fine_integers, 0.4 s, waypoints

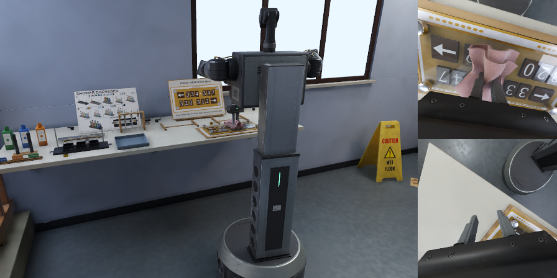R 440 -238 123, 0 0 -100, -82 58 0, 43. L 474 37 51, -1 0 -100, -16 99 0, 16. Base. Camera -1429 653 646, 92 -21 -34, -22 -98 -1
44028,-23842,12329,14395,-27896,-8,4264,47449,3675,5097,2448,-31260,52,1621,0,0,0

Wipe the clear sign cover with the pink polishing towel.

43992,-23810,12288,14393,-27891,-21,4264,48153,-1017,4991,2407,-31286,116,905,-1,0,1
